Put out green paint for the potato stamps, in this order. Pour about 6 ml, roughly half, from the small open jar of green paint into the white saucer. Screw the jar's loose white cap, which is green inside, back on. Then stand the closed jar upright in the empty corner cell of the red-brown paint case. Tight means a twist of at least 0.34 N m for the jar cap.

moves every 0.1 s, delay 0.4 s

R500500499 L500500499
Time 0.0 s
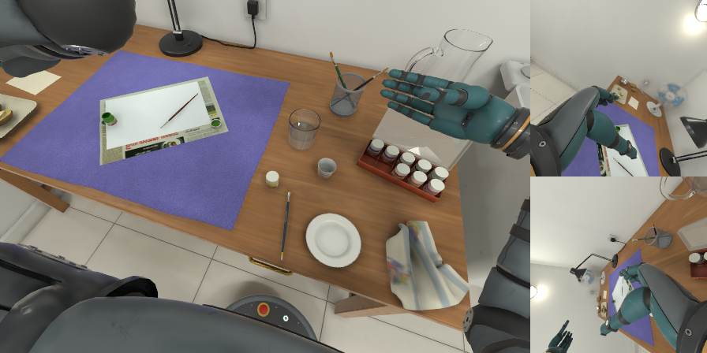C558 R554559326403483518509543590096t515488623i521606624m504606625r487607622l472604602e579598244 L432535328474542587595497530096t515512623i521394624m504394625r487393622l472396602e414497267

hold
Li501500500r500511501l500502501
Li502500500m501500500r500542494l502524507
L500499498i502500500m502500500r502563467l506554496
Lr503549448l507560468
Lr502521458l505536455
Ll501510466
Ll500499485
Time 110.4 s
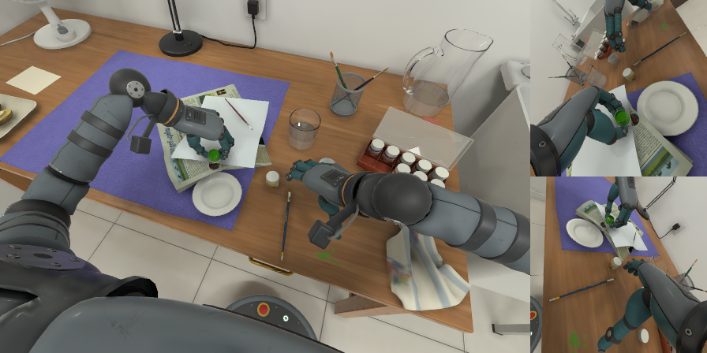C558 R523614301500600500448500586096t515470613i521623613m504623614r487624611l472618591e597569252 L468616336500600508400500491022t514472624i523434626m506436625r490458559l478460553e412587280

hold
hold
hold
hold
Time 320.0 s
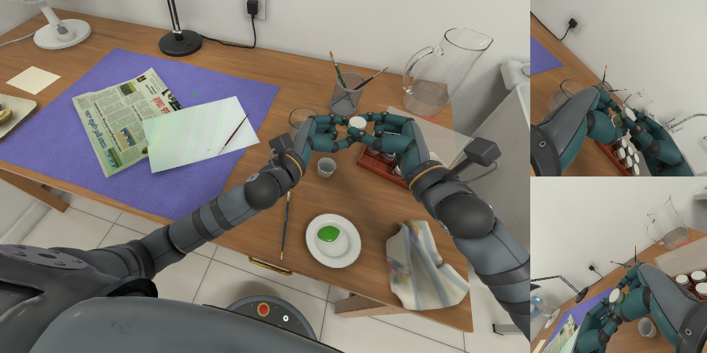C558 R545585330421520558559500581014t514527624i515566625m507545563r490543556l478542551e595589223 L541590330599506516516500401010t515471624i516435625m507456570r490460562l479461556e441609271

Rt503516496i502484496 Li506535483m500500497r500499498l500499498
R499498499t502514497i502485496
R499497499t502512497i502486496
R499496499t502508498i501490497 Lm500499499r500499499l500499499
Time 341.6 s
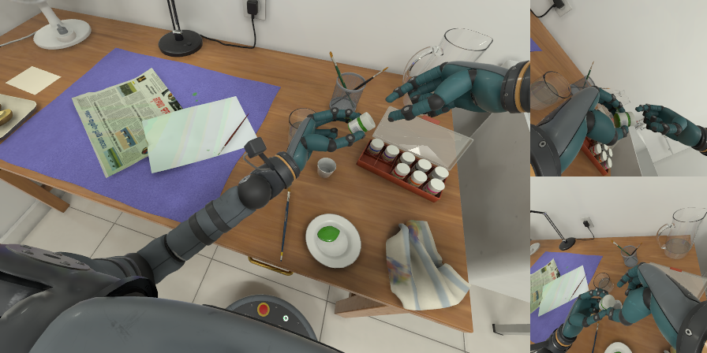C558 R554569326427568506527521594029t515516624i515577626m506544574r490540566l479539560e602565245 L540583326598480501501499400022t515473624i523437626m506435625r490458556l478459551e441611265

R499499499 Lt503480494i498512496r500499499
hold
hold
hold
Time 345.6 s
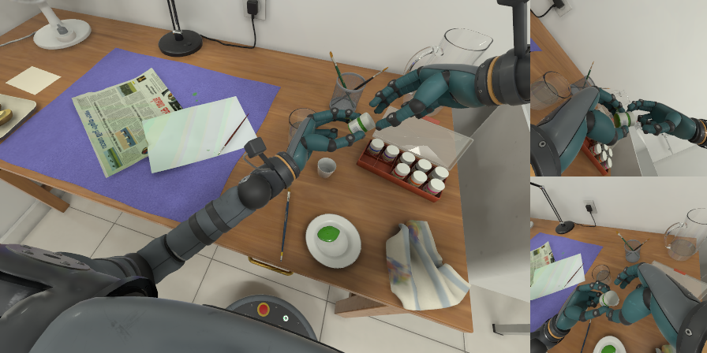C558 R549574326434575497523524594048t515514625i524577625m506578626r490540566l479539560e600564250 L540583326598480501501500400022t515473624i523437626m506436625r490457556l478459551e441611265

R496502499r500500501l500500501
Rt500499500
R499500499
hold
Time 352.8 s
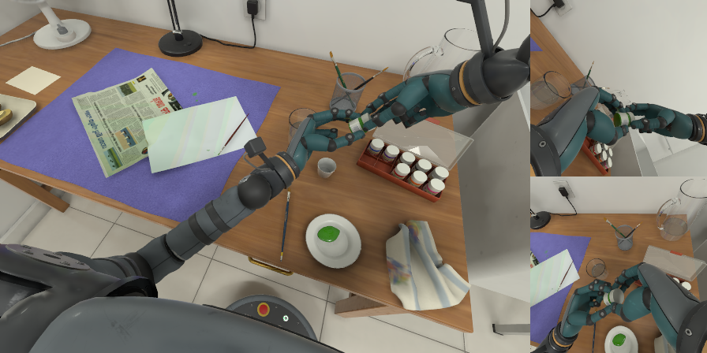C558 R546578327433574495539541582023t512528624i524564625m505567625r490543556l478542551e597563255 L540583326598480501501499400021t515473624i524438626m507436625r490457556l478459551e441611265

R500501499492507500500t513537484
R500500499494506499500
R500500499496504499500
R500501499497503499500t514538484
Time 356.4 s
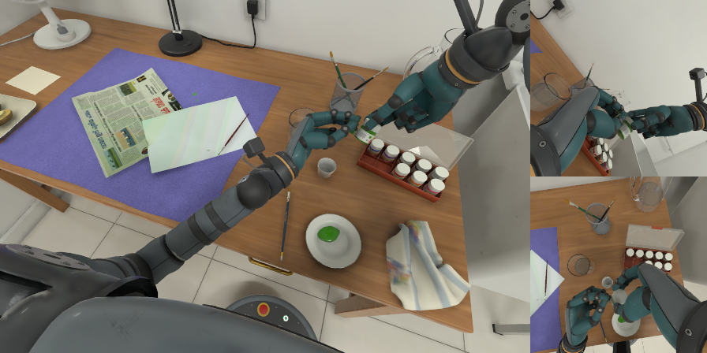C558 R547579326433574492560561552021t506529623i523562624m508569625r490543556l478542551e592558263 L540582327598480502502500400000t518451619i524445625m506453619r490457556l478459551e441611265

Lt499502502
Lt499500501i499505499m500504499r500501502
Lt500499500i499506498m500503499
Lt500498500i499507498m500504499
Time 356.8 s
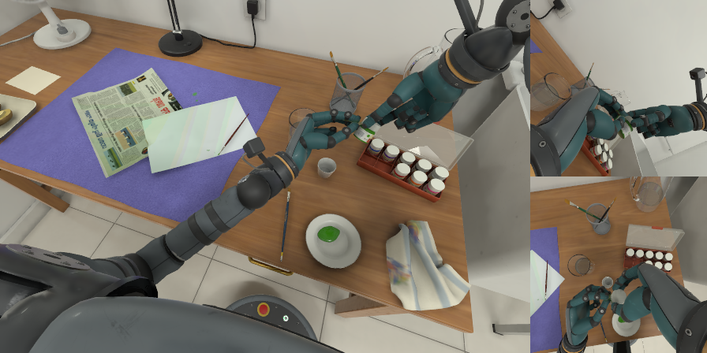C558 R547579326433573492560561552022t511528624i523563625m508568625r490543556l478542551e592558263 L540582327598480502502500400000t517455620i524445625m506444624r490458559l478460553e441611265

Lt498509503i500501500m500498501r500501505l501501505
Lt498506504i500503500m500502502
Lt499505503
Lt499503502m500503500
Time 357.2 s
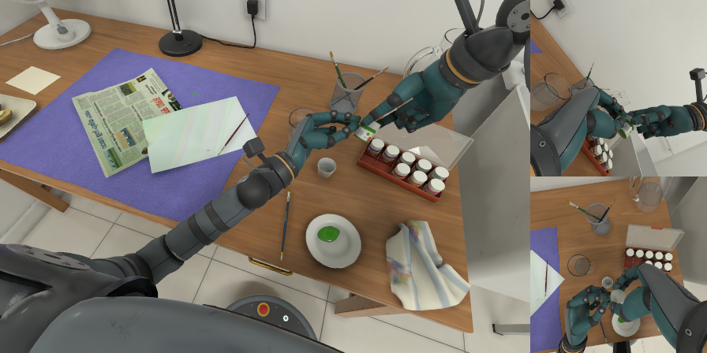C558 R547579326433573492560561552022t515527624i523563625m507567625r490543556l478542551e592558263 L540582327598480502502500400000t517454621i524446625m506447624r490459561l478460555e441611265

Lt499500500i498506498m500504498
Lt501486494i496513495m499511494r500500498l500500498
Lt503474486i494519491m498516490r500500497l500500497
Lt503472483i494520490m498517489r500500497l501500497
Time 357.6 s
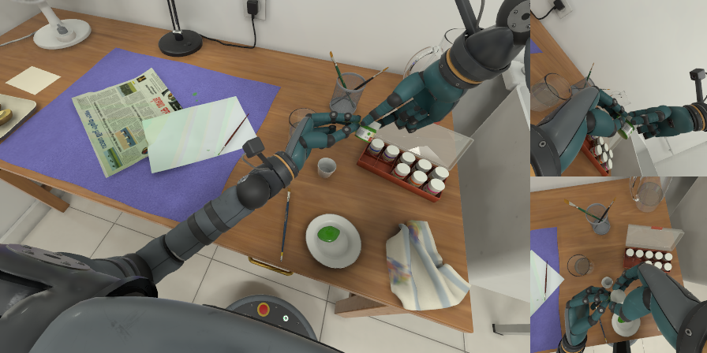C558 R547579326433574492560561552022t515527624i522563625m507566625r490543556l478542551e592558263 L540582327598480502502500400000t516455623i525446626m506448626r490460566l479461560e441611265

Lt503478488i495516492m499513492r500500497l501500497
Lt502484492i495512495m498510495r500500497
Lt502490495i498511495m499507496r500500497l500500498
Lt502495498i500510496m502504498r500499498l500499498
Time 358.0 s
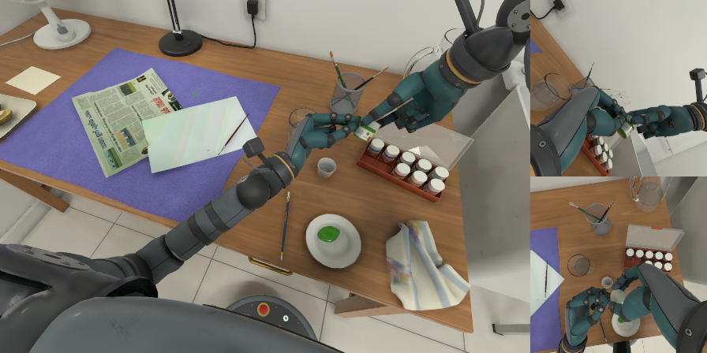C558 R547579326433573492560561552022t516527624i522563625m507566624r490543556l478542551e592558263 L540582327598480502502500400000t516452622i525449626m506451625r490460565l479461558e441611265

Lt501501500i498505498m503501499l500499499
Rt503538483m499483493 Lt500502501i498504499m501501500r499499501l500500501
hold
Lr500500502l500500502
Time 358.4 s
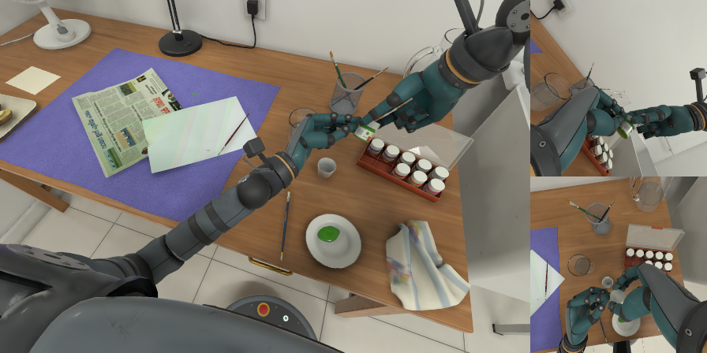C558 R547579326433573492560561552022t517527624i522563625m507566624r490543556l478542551e592558263 L540582327598480502502500400000t515451621i524449626m503453624r490460561l479461555e441611265

hold
hold
Lr500500501
hold
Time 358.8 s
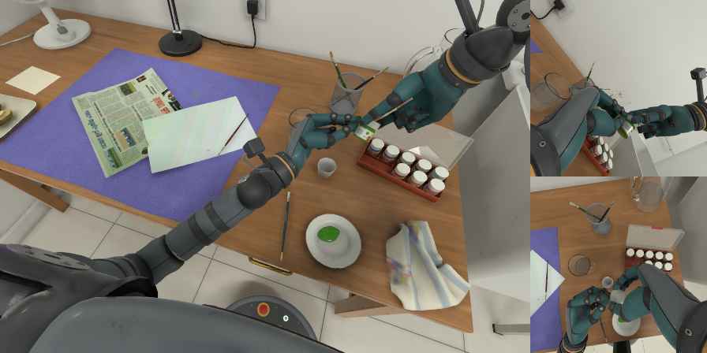C558 R547578326432573492560561552022t516527624i522563625m506566624r490543556l478542551e592558263 L540583327598480502502500400000t516452622i525448626m506451624r490459561l479460555e441611265

hold
hold
hold
hold
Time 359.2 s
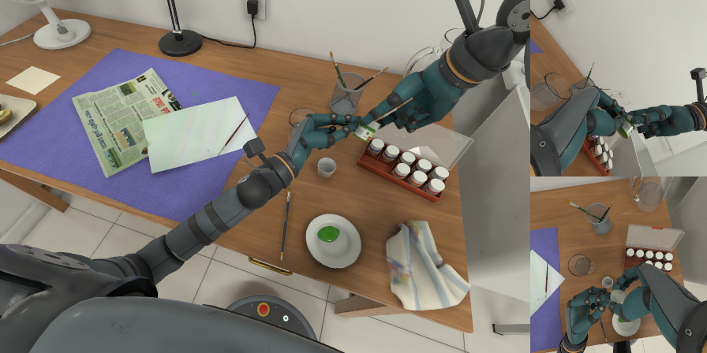C558 R547578326432573492560561552022t516527624i522563625m506566624r490543556l478542551e592558263 L540583327598480502502500400000t516452622i525448626m506451625r490460562l479460556e441611265

hold
hold
hold
hold
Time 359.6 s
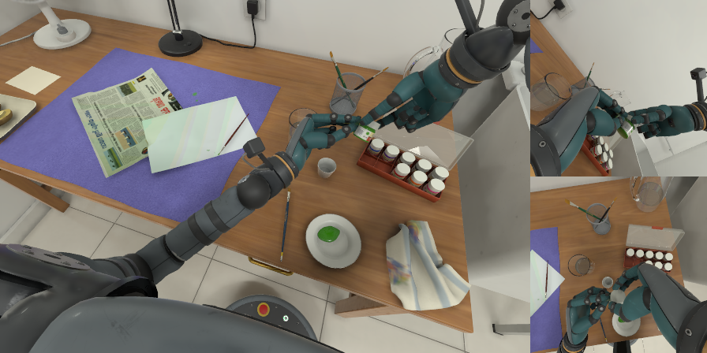C558 R547578326432573492560561552022t516527624i522563625m506566624r490543556l478542551e592558263 L540583327598480502502500400000t516452622i525448626m506451625r490460563l479460556e441611265

Rt503538483
hold
hold
hold
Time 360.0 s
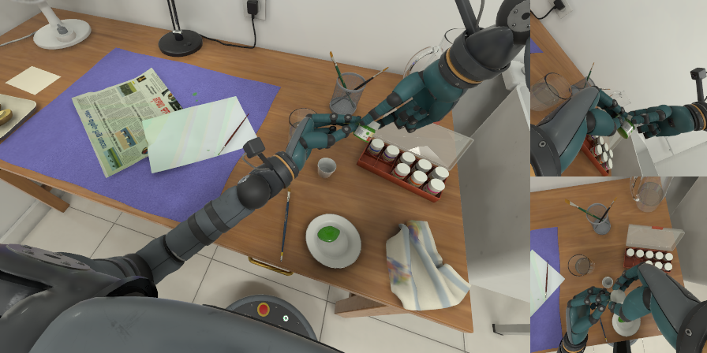C558 R547578326432573492560561552022t516527624i522563625m506566624r490543556l478542551e592558263 L540583327598480502502500400000t516452622i525448626m506451625r490460563l479460556e441611265

hold
hold
hold
hold
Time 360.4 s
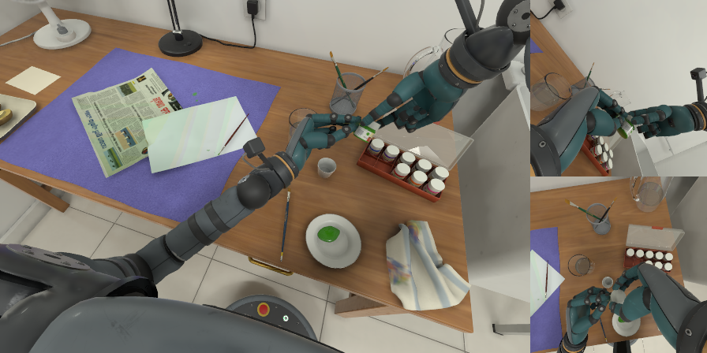C558 R547578326432573492560561552022t514527624i522563625m506566625r490543556l478542551e592558263 L540583327598480502502500400000t516452622i525448626m506451625r490460563l479460556e441611265

hold
hold
hold
hold
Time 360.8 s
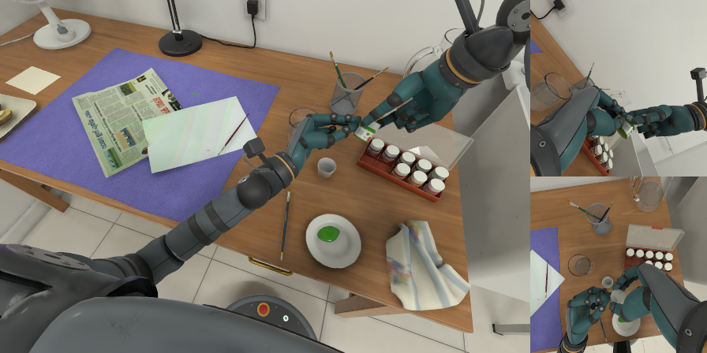C558 R547578326432573492560561552022t514527624i522563625m506567625r490543556l478542551e592558263 L540583327598480502502500400000t516452622i525448626m506451625r490460563l479460556e441611265

hold
hold
hold
hold
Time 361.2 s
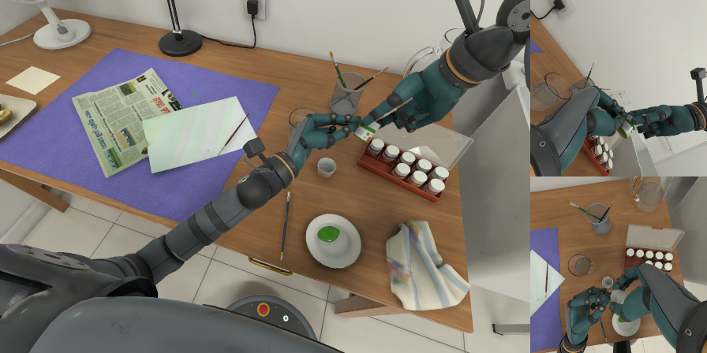C558 R547578326432573492560561552022t514527624i522563625m506567625r490543556l478542551e592558263 L540583327598480502502500400000t516452622i525448626m506451625r490460563l479460556e441611265

hold
hold
hold
hold
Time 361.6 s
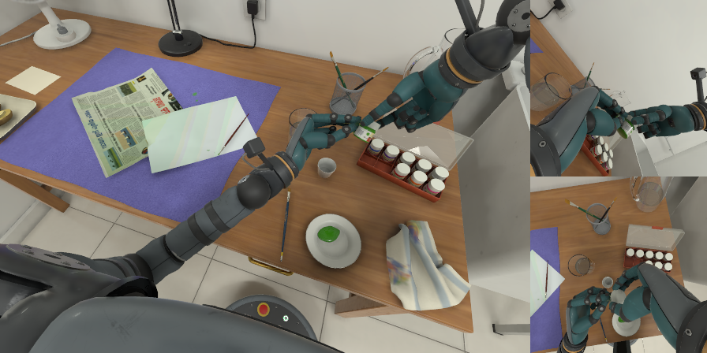C558 R547578326432573492560561552022t514527624i522563625m506567625r490543556l478542551e592558263 L540583327598480502502500400000t516452622i525448626m506451625r490460563l479460556e441611265

hold
hold
hold
hold
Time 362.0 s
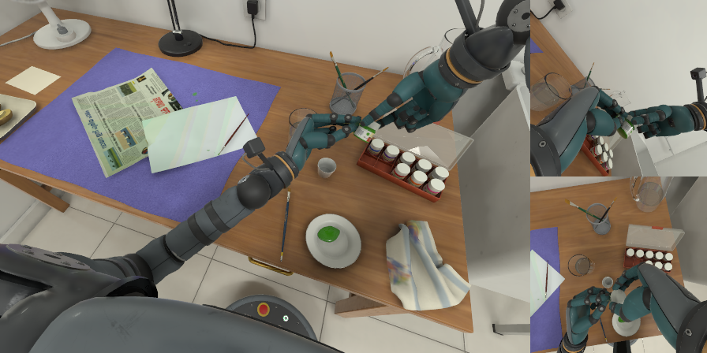C558 R547578326432573492560561552022t514527624i522563625m506567625r490543556l478542551e592558263 L540583327598480502502500400000t516452622i525448626m506451625r490460563l479460556e441611265

hold
Rt505535486i499485494m499484494 L497498498
Rt504528490i499488495m500487496 L492498497
Rt503524492i499491496m500489497 L487499497
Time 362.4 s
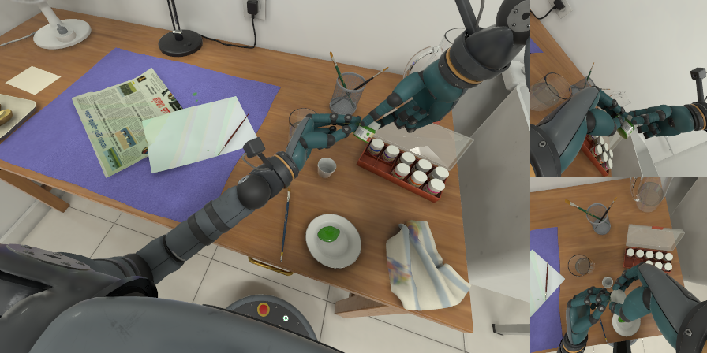C558 R547578326432573492560561552022t514527624i522563625m506567625r490543556l478542551e592558263 L540583327598480502502500400000t516452622i525448626m506451625r490460563l479460556e441611265

Rt502521494i499492497m500491497 L484501498
Rt502518495i499493498m500491497 L482503499t499508502i499499500m501494501l500501501
Rt501513497i499495499m500492498 L483504499t499521503i501486501m501486501r500500502l500501502
Rt501512498i499496499m500493498 L490502499t499528502i500479500m501475501l501501503
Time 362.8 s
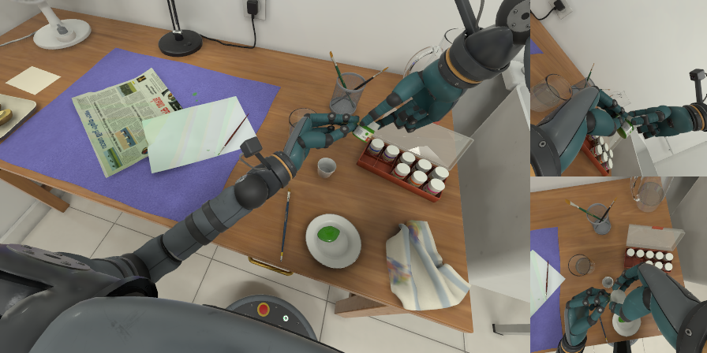C558 R546578326432573492560561552023t515527624i523563625m505567625r490543556l478542551e592558263 L538582326598480502502500400000t516453622i525448626m506451625r490460563l479460556e439610265

Rt501512497 Lt499524501i500482500m500481500r500500502l500500502
Li499487499m500485500r500500502l500500501
L500500499
hold
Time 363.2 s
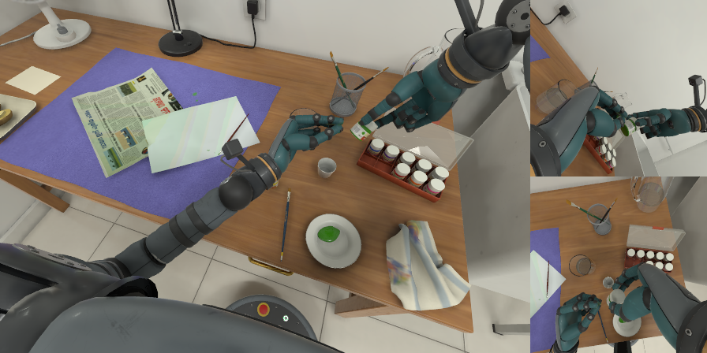C558 R546578327432573493560561553024t515527624i524564625m506568626r490543556l478542551e592558263 L531583326598480501501500400000t516460623i524444627m506446625r490460563l478461557e433609262

hold
hold
hold
hold
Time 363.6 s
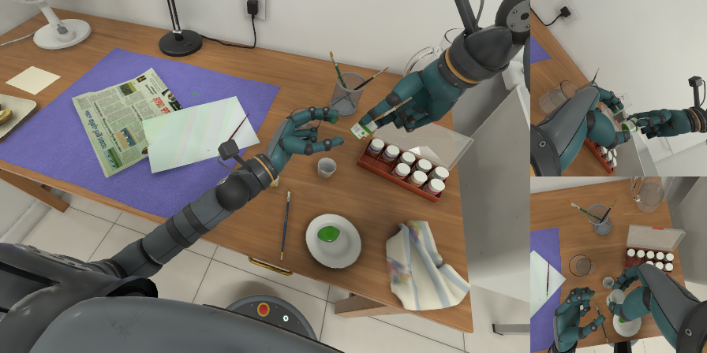C558 R546578327432573493560561553024t515527624i524565625m506568626r490543556l478542551e592558263 L530583326598480501501500400044t515483624i524424626m507423626r490460566l478461559e432609262

hold
hold
Lt500499500m500501500
R500499499502499501500 L499498499500500502500t500501500i500499500m500499500
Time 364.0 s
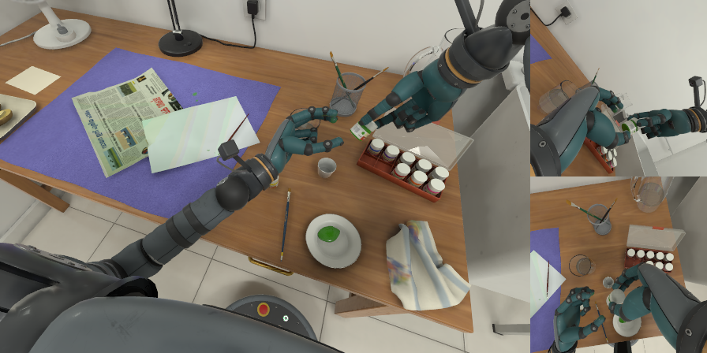C558 R546578327432573493560561553024t515527624i524565625m506568626r490543556l478542551e592558263 L530584326598480502502500400046t515484624i524423626m507422626r490460566l478461559e432609262

R499499498506497501500 L499497499500500506500
R499500498510494502500 L500495499500500511500e482483528
R499500498513492503500m500492497 L500494498500500514500e478476537
R499499498515492503500 L499494498500500516500e481472539
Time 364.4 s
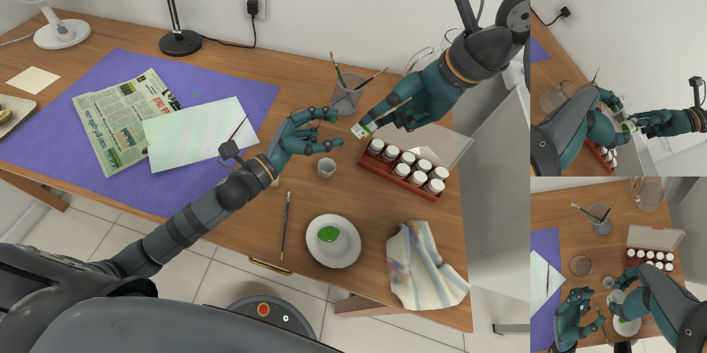C558 R546578327432573493560561553024t515527624i524565625m506568626r490543556l478542551e592558263 L530584326598480502501500400046t515484624i524423626m507423626r490460566l478461559e432609262

R499499497515492503500 L500494498500500517500
R499499497515491503500 L501495499500500515500
R499500498516491503500e509510480 L502496499500500512500
R499500498516492503500 L503498498500500508500
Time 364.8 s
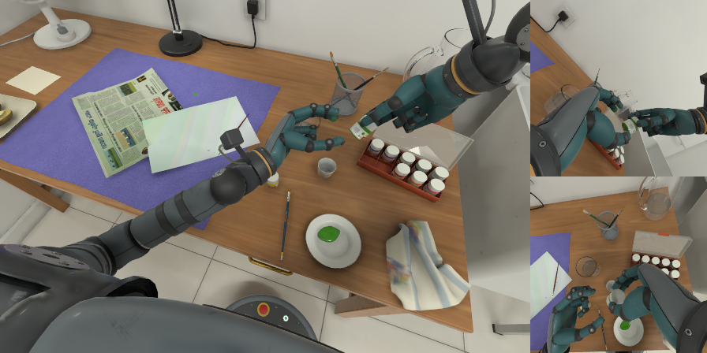C558 R546578327430572497553554565024t515527624i524565625m506568626r490543556l478542551e595561258 L531582326600494502502500400048t515485624i524422626m507422626r490460566l478461559e425602272

R499500497515492503500 L504499498500501505500
R499499498514492503500 L504500499
R499500498513493503500 L504500499
R499500498509495502500 L503500499
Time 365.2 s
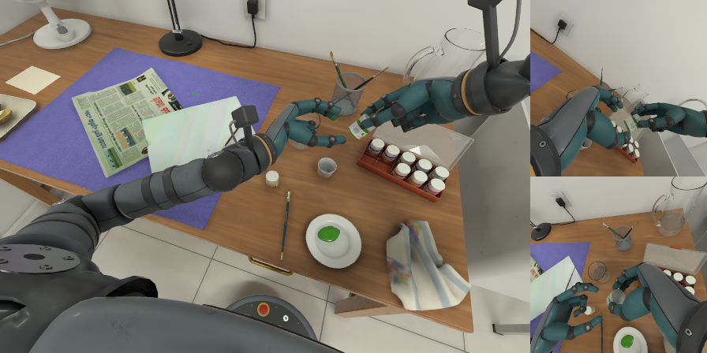C558 R546578326427568504541538583024t515527624i524565625m506567626r490543556l478542551e599566250 L531581326599517502502500400048t515485624i524422626m507421626r490460566l478461559e422592285

R499500499505497501500 L502500499
R500499499503499501500
hold
R499500499
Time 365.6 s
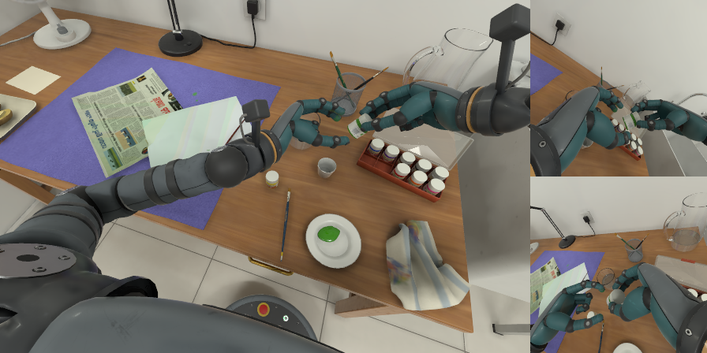C558 R545578326424564510529520593024t515527624i524565625m506567626r490543556l478542551e601570242 L533581325598521501501500400048t515485624i524422626m507421626r490460566l478461559e424591288

hold
hold
hold
hold
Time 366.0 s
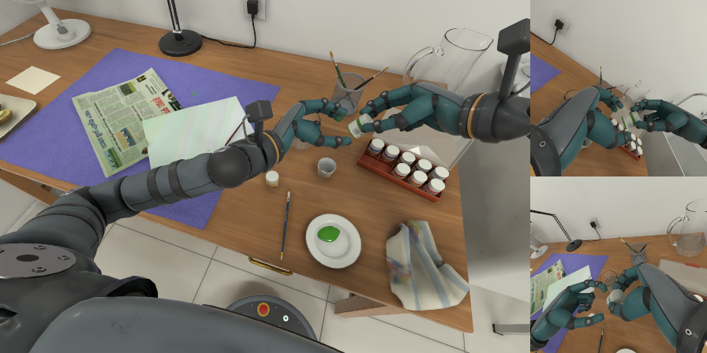C558 R545578326423562511527516595024t515527624i524565625m506567626r490543556l478542551e602572240 L533581325598521501501500400048t515485624i524422626m507421626r490460566l478461559e424591288

hold
hold
hold
hold
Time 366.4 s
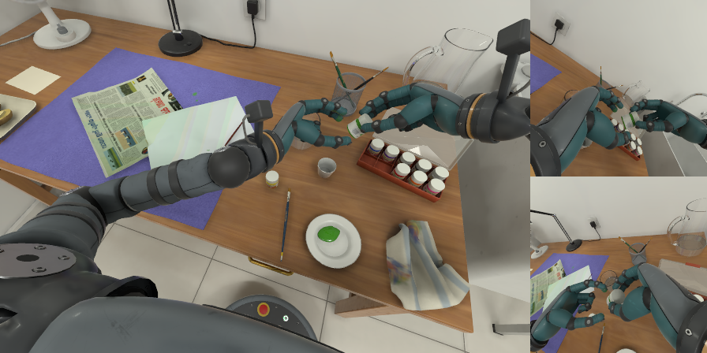C558 R545578326422562511527516595024t515527624i524565625m506567626r490543556l478542551e602572240 L533581325598521501501500400048t515485624i524422626m507421626r490460566l478461559e424591288

hold
L501500499t500498500i500503500m500502500
L502500499t500497500i500502500
L505501500500500499500t501493499i499504499m500504499r500500498l501500499
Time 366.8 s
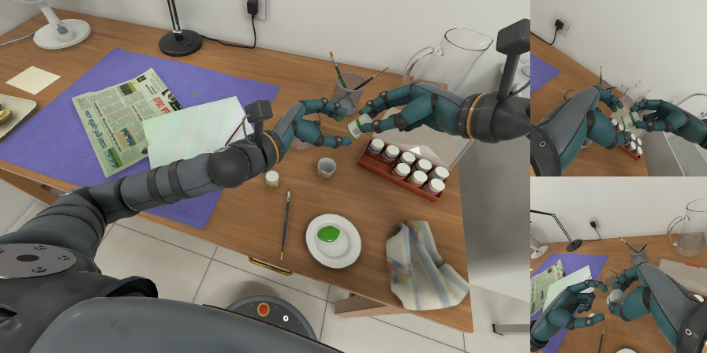C558 R545578326422562511527516595024t515527624i524565625m506567626r490543556l478542551e602572240 L533581325598521501501500400048t515485624i524422626m507421626r490460566l478461559e424591288

L507502500500500498500t500499500m500501500r499500500l501500500
L508503499500500498500t500496499i500504499m500503499r500500499
L508502499500500498500t500501500i500499500m500501500r500500501l500500501
L508502499
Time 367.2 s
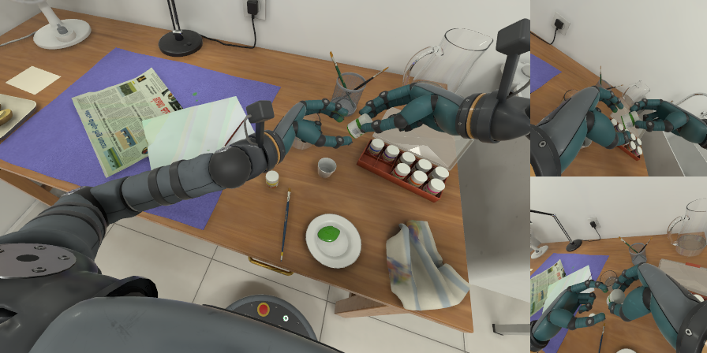C558 R545578326422562511527516595024t515527624i524565625m506567626r490543556l478542551e602572240 L534582325598521501501500400045t515483624i524424626m507423626r490460566l478461559e425592288

L507502499500500499500
L504501499
Rt500512497m500491496 L502500499500500499500
hold
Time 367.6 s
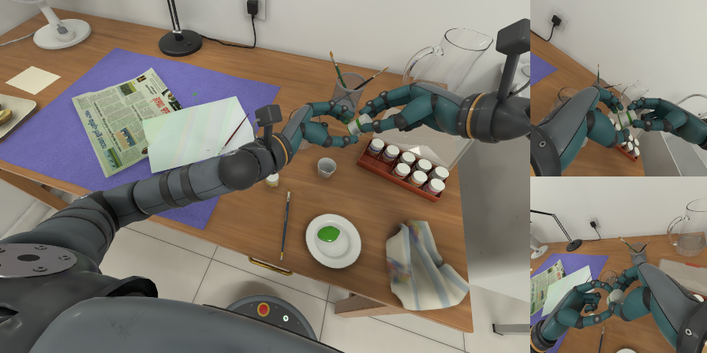C558 R545578326422562511527516595024t515527624i524565625m506567626r490543556l478542551e602572240 L538582326598518501501500400038t515479624i523427625m507426625r490460566l479461559e429595287

hold
L499500499
hold
hold
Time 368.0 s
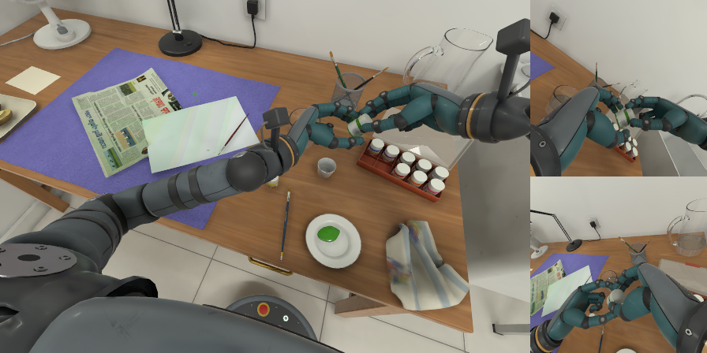C558 R545578326422562511527516595024t515527624i524565625m506567626r490543556l478542551e602572240 L540583326599517501501500400040t515481624i523425625m507426625r490460566l479461560e431596287

hold
Lt500496500i500504500m500505500
L500499499
Li500504500m500505500
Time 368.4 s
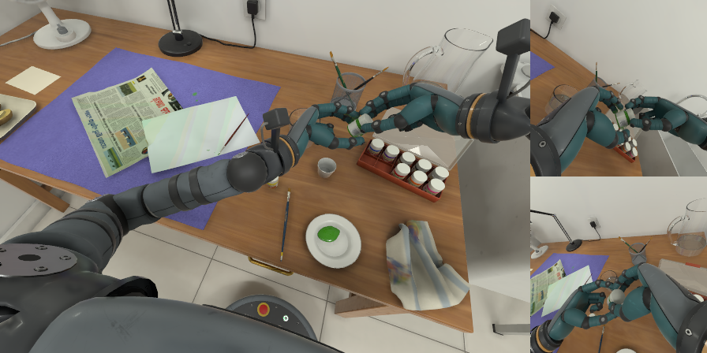C558 R545578326422562511527516595024t515526624i523564625m506567625r490543556l478542551e602572240 L540583326599517501501500400040t515481624i523425625m507426625r490460566l479461560e431597287

Lt500497500i500504500m500505500
Lt500497500m500505500
Li500504500m500499500
Lt500497501i500504501
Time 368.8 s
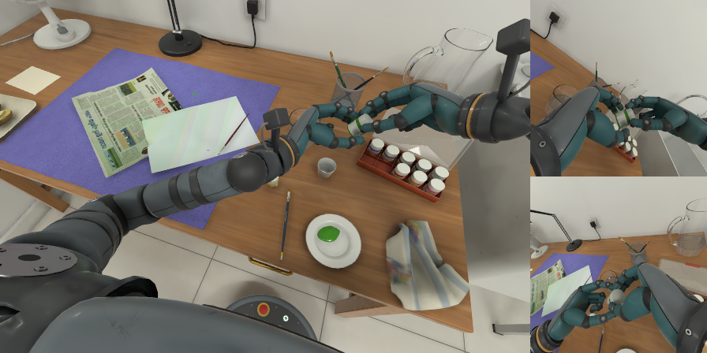C558 R545578326422562511527516595024t515526624i523564625m506567625r490543556l478542551e602572240 L540583326599517501501500400034t515478624i523428625m507429625r490460566l479461560e431597287

Lt500501500i500504500
Lt500497499i500501499m500504499
Lt501489497i500504498m499508498r500500497l500500498
Ri499497499m501493498 Lt501482495i499508497m499510497l501500497
